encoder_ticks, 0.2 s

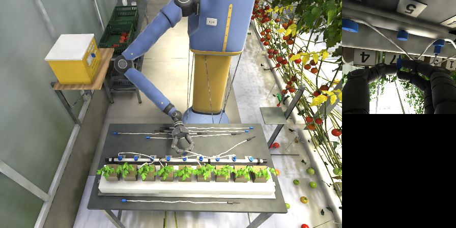R joints 56 44 -112 100 50 -31 -34, 850 -144 899, 93 32 -18, -33 94 -6, 3, tips 0 -15 158, 15 15 160, -15 8 160. Torso joints 856. Base. Camera 1507 -84 2056, -63 -13 -77, -15 99 -4
2684,2548,778,3184,2613,1699,1665,3,0,-15,158,15,15,160,-15,8,160,856,0,0,2048

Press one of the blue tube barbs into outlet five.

2667,2529,782,3146,2631,1717,1674,0,0,-9,155,15,9,158,-15,4,158,857,0,0,2048
